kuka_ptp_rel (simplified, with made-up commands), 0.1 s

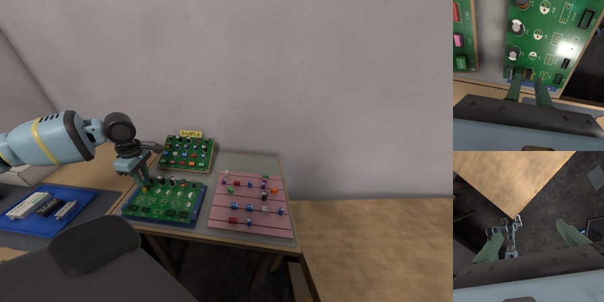R joints 132 80 -74 130 -69 110 -127, 341 -363 219, 0 0 -100, 0 -100 0, 110. L joints 110 96 -84 118 90 -88 -44, 358 498 69, 0 1 -100, -91 -41 0, 27. Torso joints 385. Base. Head 32 36. Camera 196 46 471, 69 43 -59, 53 -85 0

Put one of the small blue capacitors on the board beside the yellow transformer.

L: PTP_REL {A1 -0.12, A2 -2.73, A3 0.61, A4 -0.09, A5 -0.08, A6 -0.61, A7 2.62}
